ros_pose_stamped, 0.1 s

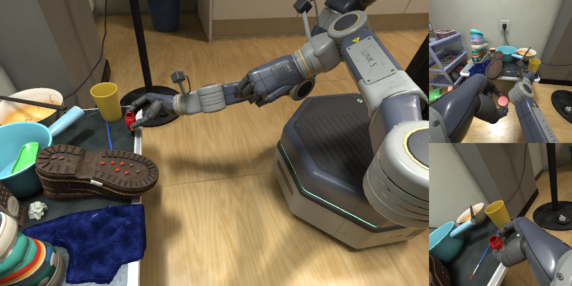R 716 -110 313, 83 32 -46, 36 -93 0, 21, tips 15 29 124, 24 65 125, 5 65 125, -10 40 61, -21 39 55. L 431 -14 449, 28 -52 -81, -91 -42 -5, 11, tips 15 -29 124, 15 -65 125, 6 -45 63, -10 -43 56, -22 -42 51. Camera 603 472 794, -15 -68 -71, -98 18 3
right_pose: {position: {x: 0.7160, y: -0.1099, z: 0.3134}, orientation: {x: -0.839, y: -0.158, z: -0.512, w: 0.097}}
right_gripper: {position: 0.0208}
right_thumb: {thumb_x: 0.0153, thumb_y: 0.0288, thumb_z: 0.1239}
right_index: {index_x: 0.0237, index_y: 0.0647, index_z: 0.1252}
right_middle: {middle_x: 0.0054, middle_y: 0.0645, middle_z: 0.1250}
right_ring: {ring_x: -0.0097, ring_y: 0.0398, ring_z: 0.0607}
right_little: {little_x: -0.0207, little_y: 0.0393, little_z: 0.0552}
left_pose: {position: {x: 0.4310, y: -0.0136, z: 0.4495}, orientation: {x: 0.796, y: -0.520, z: 0.272, w: 0.146}}
left_gripper: {position: 0.0105}
left_thumb: {thumb_x: 0.0150, thumb_y: -0.0295, thumb_z: 0.1240}
left_index: {index_x: 0.0150, index_y: -0.0650, index_z: 0.1249}
left_middle: {middle_x: 0.0062, middle_y: -0.0450, middle_z: 0.0627}
left_ring: {ring_x: -0.0101, ring_y: -0.0431, ring_z: 0.0559}
left_little: {little_x: -0.0220, little_y: -0.0420, little_z: 0.0507}

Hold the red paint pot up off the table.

right_pose: {position: {x: 0.6987, y: -0.1103, z: 0.3366}, orientation: {x: -0.831, y: -0.203, z: -0.504, w: 0.120}}
right_gripper: {position: 0.0061}
right_thumb: {thumb_x: 0.0183, thumb_y: 0.0597, thumb_z: 0.1117}
right_index: {index_x: 0.0213, index_y: 0.0484, index_z: 0.1201}
right_middle: {middle_x: 0.0051, middle_y: 0.0485, middle_z: 0.1181}
right_ring: {ring_x: -0.0097, ring_y: 0.0399, ring_z: 0.0585}
right_little: {little_x: -0.0206, little_y: 0.0393, little_z: 0.0537}
left_pose: {position: {x: 0.4309, y: -0.0137, z: 0.4496}, orientation: {x: 0.796, y: -0.520, z: 0.272, w: 0.146}}
left_gripper: {position: 0.0000}
left_thumb: {thumb_x: 0.0164, thumb_y: -0.0474, thumb_z: 0.1182}
left_index: {index_x: 0.0177, index_y: -0.0463, index_z: 0.1190}
left_middle: {middle_x: 0.0062, middle_y: -0.0451, middle_z: 0.0628}
left_ring: {ring_x: -0.0102, ring_y: -0.0433, ring_z: 0.0558}
left_little: {little_x: -0.0217, little_y: -0.0420, little_z: 0.0506}
